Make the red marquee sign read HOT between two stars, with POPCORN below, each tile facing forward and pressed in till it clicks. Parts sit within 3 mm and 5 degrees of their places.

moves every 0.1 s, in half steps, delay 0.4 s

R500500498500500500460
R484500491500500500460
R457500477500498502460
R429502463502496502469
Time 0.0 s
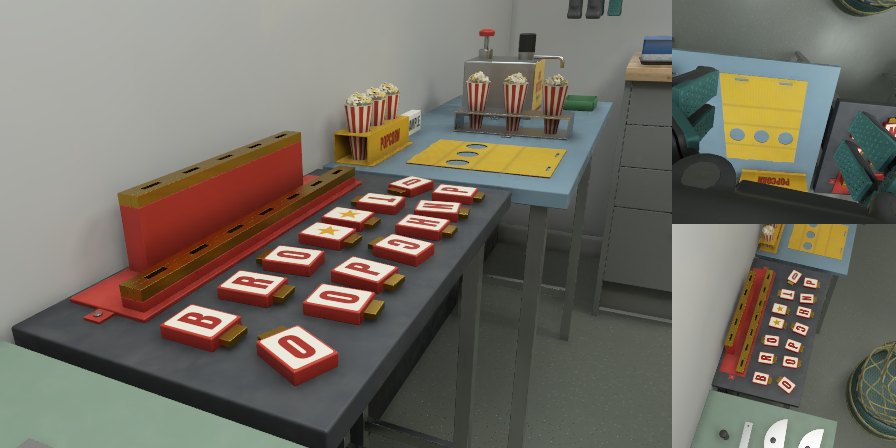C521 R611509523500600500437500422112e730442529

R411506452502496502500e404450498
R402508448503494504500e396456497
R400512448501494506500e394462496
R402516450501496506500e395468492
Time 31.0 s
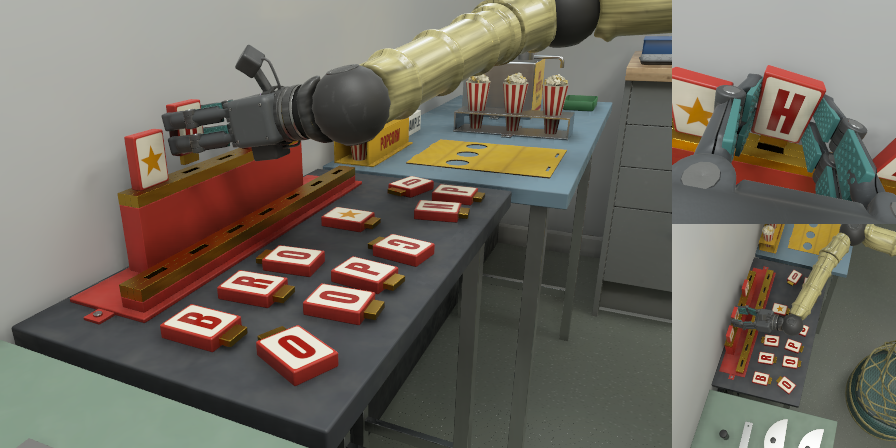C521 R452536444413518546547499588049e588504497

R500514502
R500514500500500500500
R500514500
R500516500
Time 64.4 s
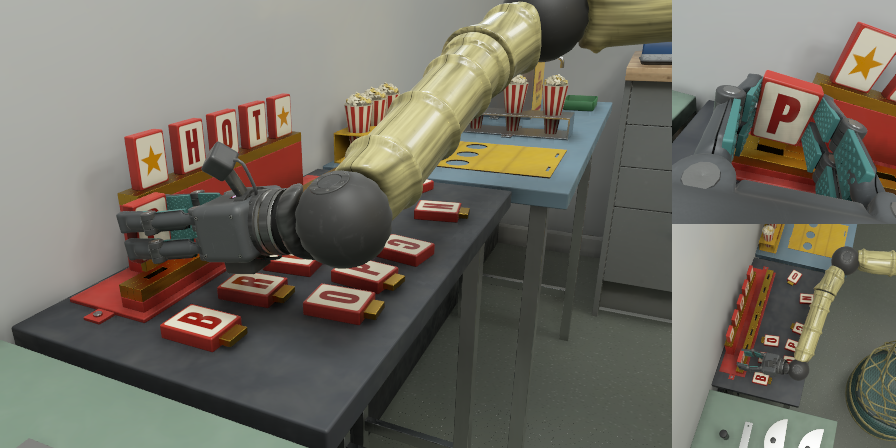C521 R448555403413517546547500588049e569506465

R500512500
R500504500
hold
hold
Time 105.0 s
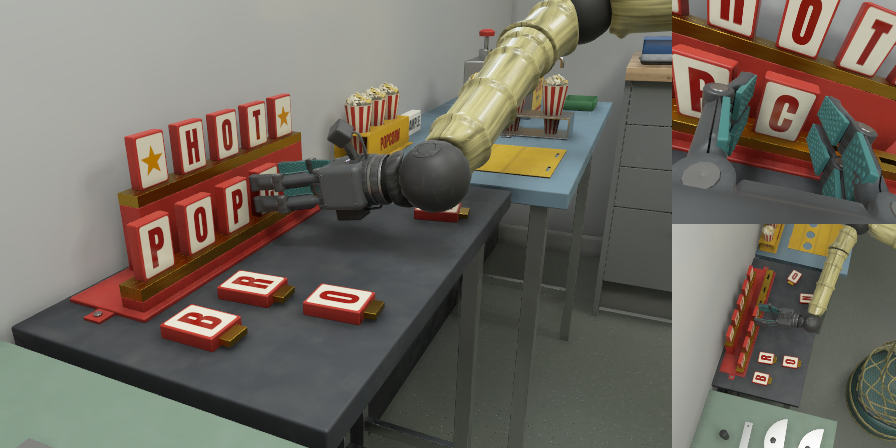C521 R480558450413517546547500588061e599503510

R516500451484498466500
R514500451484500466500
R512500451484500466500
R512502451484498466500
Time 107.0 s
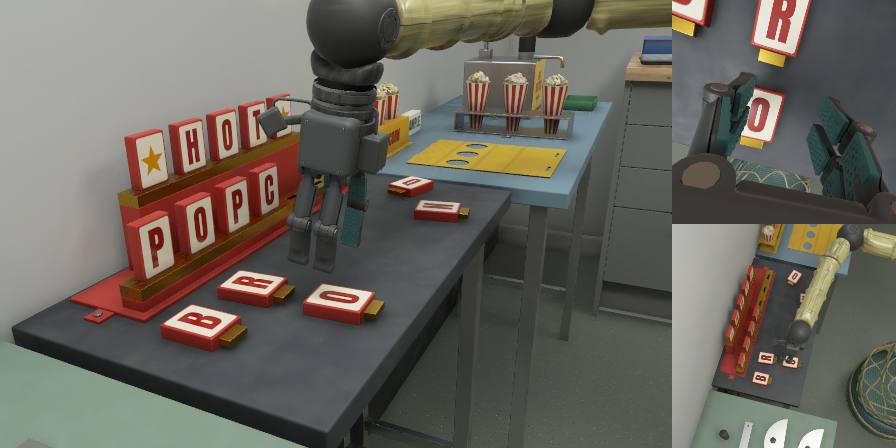C521 R494561401492600505541499591061e579502485

R502504498
R502500498500500498500
hold
hold
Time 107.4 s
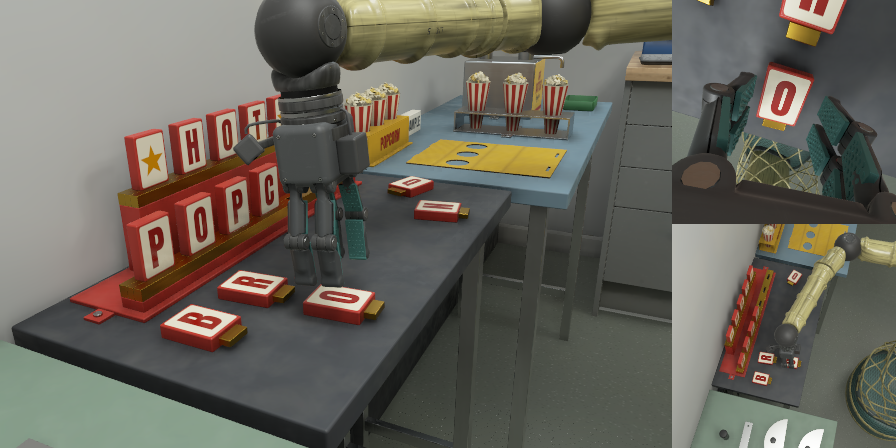C521 R495563397514599493541500591061e576507479

R502520502
R504538501500502502500e505528503
R502540502
R500530500
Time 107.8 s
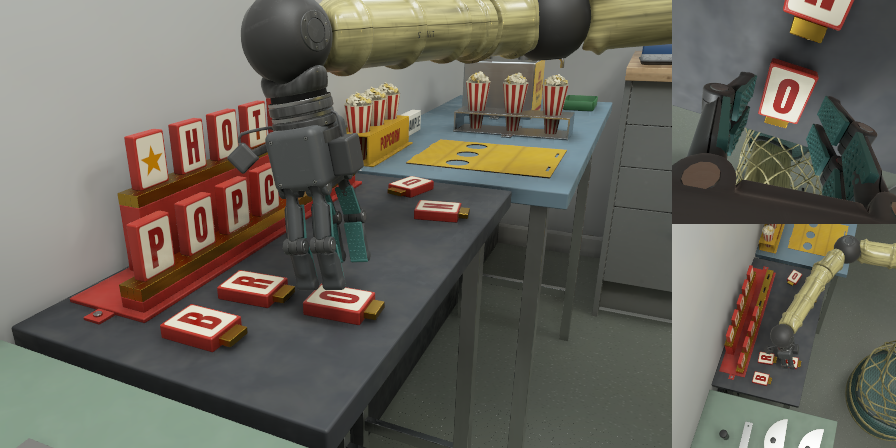C521 R495563396516598493540500592061e576507479

R500518498
R502508498
R500502500
hold
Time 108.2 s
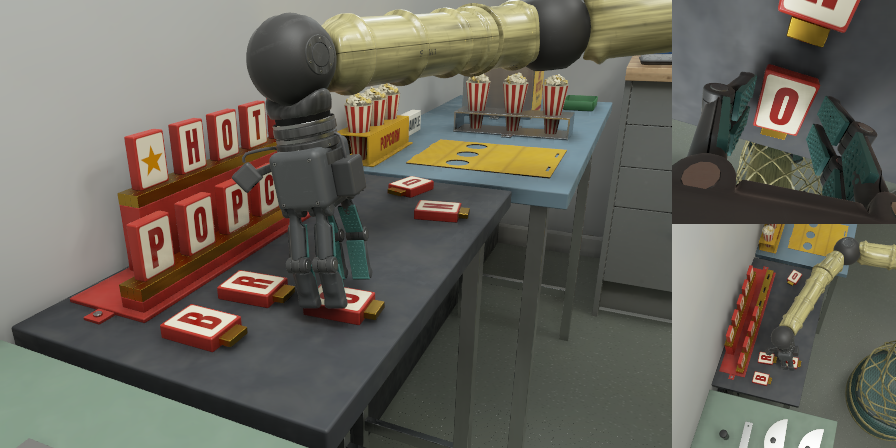C521 R496570397515599493541500591061e577512479

R500500500500500500478
hold
hold
hold
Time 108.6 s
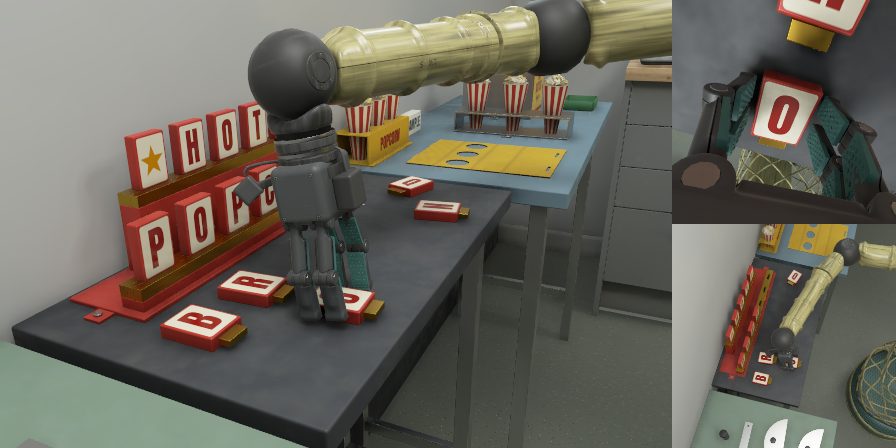C521 R496572397515599493541500591061e577513479

R500494500
R500474500
R500454502
R499450518503500508500
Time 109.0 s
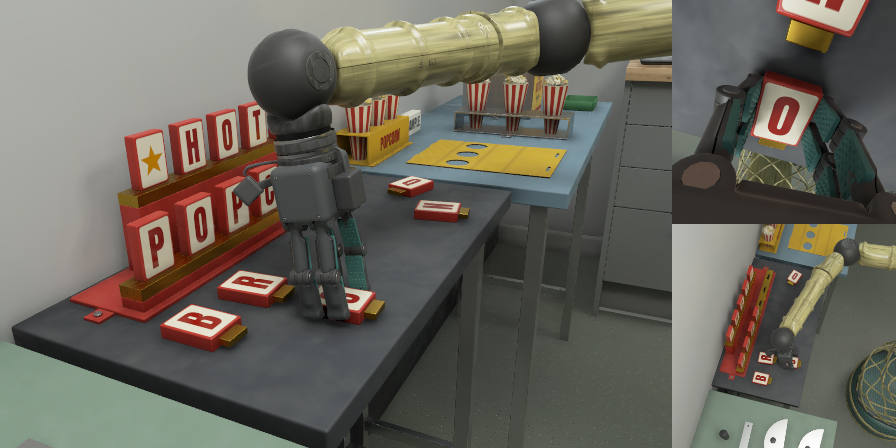C521 R496572397515599493541500591049e577513479

R499460539509500517500
R498468557513502526500
R497472565515502530500
R495476568516502532500e538474558
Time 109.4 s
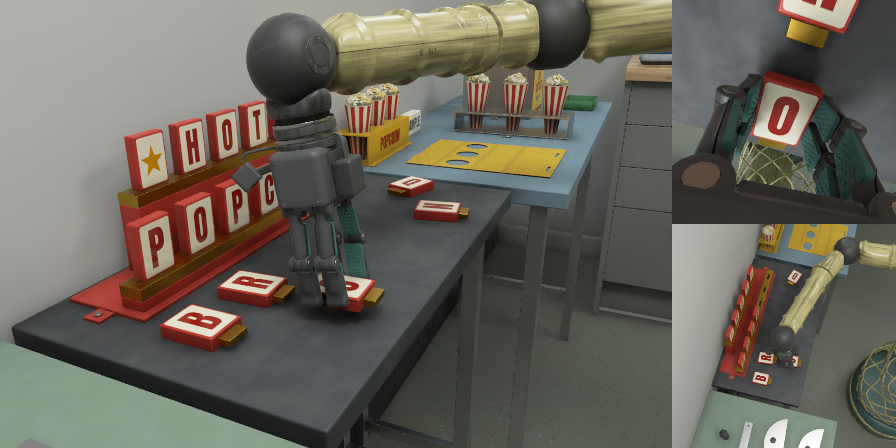C521 R496566397514599493541500591049e577508481

R493478568516502532500
R493482568516500532500
R493482568516500534500
R493484566516502534500
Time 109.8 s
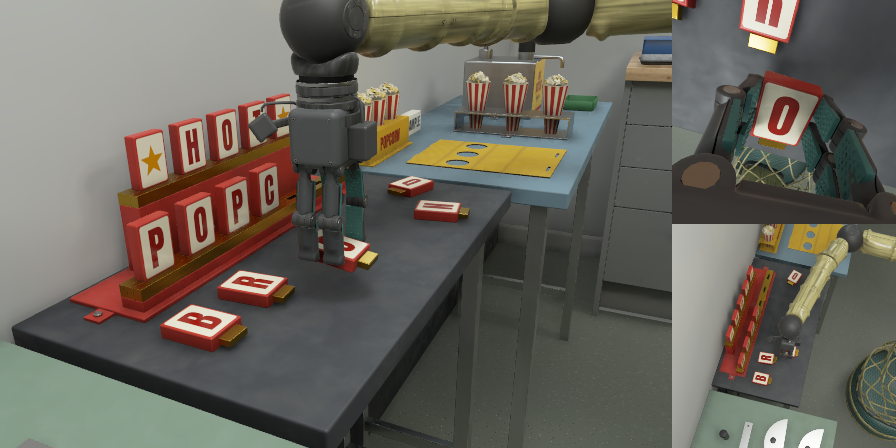C521 R495559410495600503542499591049e585500493

R493484566516502532500
R491488564516502532500
R491488564516502534500
R493490564516502534500
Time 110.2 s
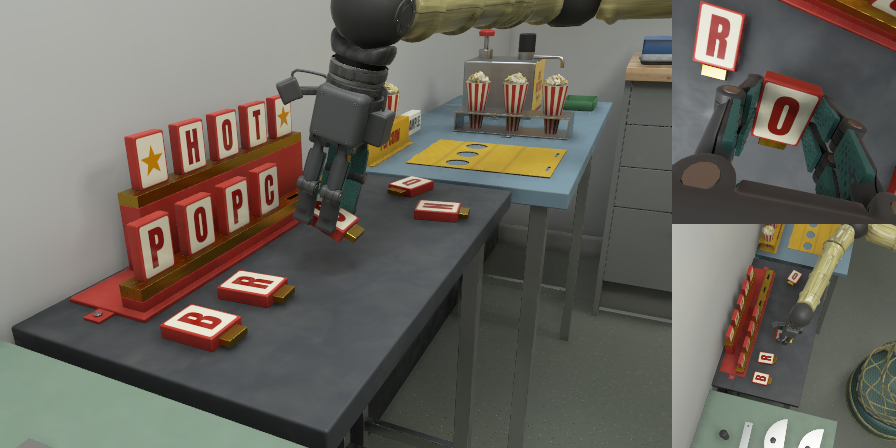C521 R494555425470594515543499591049e593495504

R492490562516502532500e539506536
R490492561516502532500
R488492561516502534500
R488496559516500534500
